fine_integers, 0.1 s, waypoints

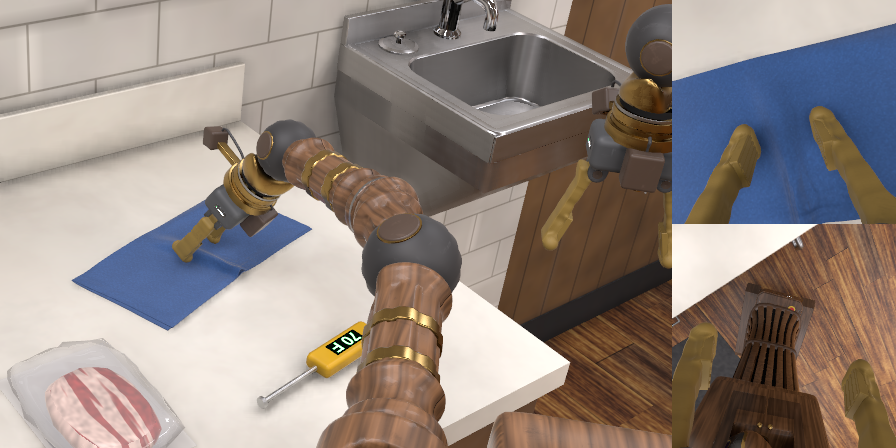R 429 31 1137, 0 0 -100, 0 -100 0, 100. L 667 475 907, 24 50 -83, 90 -44 -1, 42. Camera -514 275 1706, 85 2 -53, 10 -99 12
42913,3116,113651,31394,4,-14,10000,66718,47451,90661,-23274,-14436,-7008,4245

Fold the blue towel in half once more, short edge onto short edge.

42930,3021,113677,31399,4,-8,10000,66850,47670,90079,-23364,-14419,-7095,3745
